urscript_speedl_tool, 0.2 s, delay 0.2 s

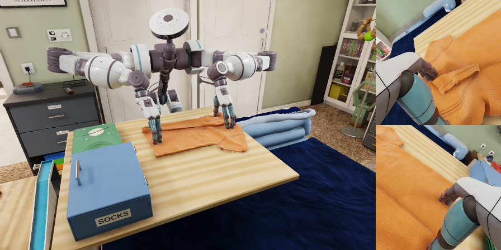R -170 526 941, 0 100 -1, 36 -1 -93, 119, tips 22 -14 152, 30 128 154, 6 130 154. L 162 525 1061, -1 100 0, -36 0 93, 119, tips 22 13 151, 30 -130 153, 6 -131 155. Base. Camera 1407, -1 46 89, 100 2 0

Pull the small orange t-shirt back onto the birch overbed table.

speedl(in_tool([-0.011, 0.000, 0.003, 0.00, 0.00, 0.00]), a=5) # right
rq_move(0) # right
set_thumb([0.000, 0.000, 0.000]) # right
set_index([0.000, 0.000, 0.000]) # right
set_middle([0.000, 0.000, 0.000]) # right
speedl(in_tool([-0.021, 0.003, -0.002, 0.00, 0.00, 0.00]), a=5) # left
rq_move(0) # left
set_thumb([0.000, -0.016, 0.005]) # left
set_index([0.000, 0.000, 0.000]) # left
set_middle([0.000, 0.000, 0.000]) # left
set_base([0.000, 0.000, 0.00])
